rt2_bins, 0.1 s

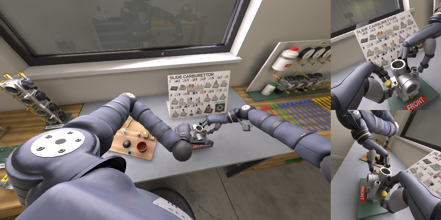R 517 27 85, -31 18 -93, -19 95 25, 21, tips 15 29 124, 24 64 125, 7 65 125, -10 41 66, -21 39 59. L 448 100 83, 39 -13 -91, -77 -59 -24, 24, tips 15 -27 125, 24 -66 125, 7 -66 125, -10 -40 66, -21 -40 59. Base. Head 32 48. Camera 118 42 632, 56 36 -74, 54 -84 0

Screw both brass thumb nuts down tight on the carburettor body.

0 128 129 128 127 127 134 220 128 128 128 128 128 128 128 128 128 128 128 128 128 128 128 128 128 128 128 128 135 218 128 128 128 128 128 128 128 128 128 128 128 128 128 128 128 128 128 128 128 128
